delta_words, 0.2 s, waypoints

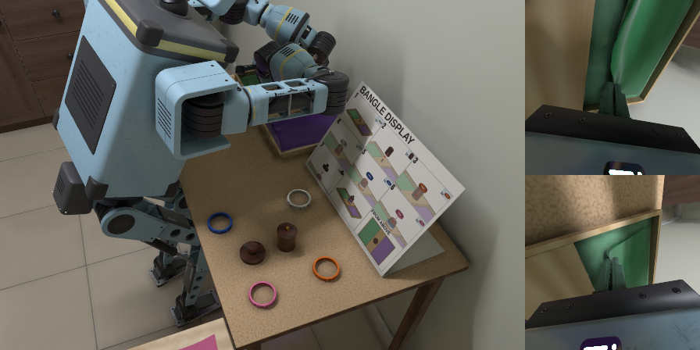R 8 972 1321, -9 88 46, -35 -46 81, 2. L 174 975 1383, -8 88 47, -34 -46 82, 2. Base. Camera 1011, 1 73 68, 100 -1 0

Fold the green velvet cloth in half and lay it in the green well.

R right 5 down 8 near 13 tipaway 0 close 2 L right 4 down 8 near 13 tipaway 0 close 2 B499500500
